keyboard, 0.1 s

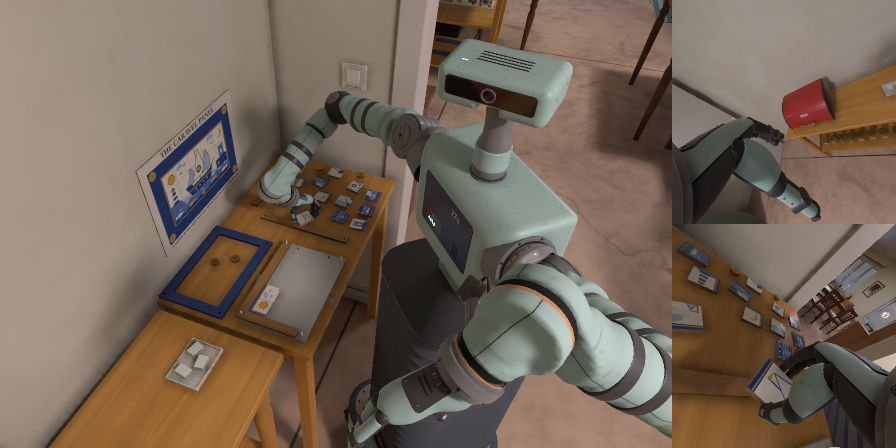R -96 1025 1088, 0 100 1, 84 0 54, 45, tips 13 11 104, 18 67 105, 3 68 105. L 68 517 219, 0 100 0, 95 0 31, 81, tips 13 10 103, 18 -89 104, 3 -90 105. Base. Camera 1092, 0 70 72, 100 0 0

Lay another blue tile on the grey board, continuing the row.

R> a6 r1 s25 q4 x15
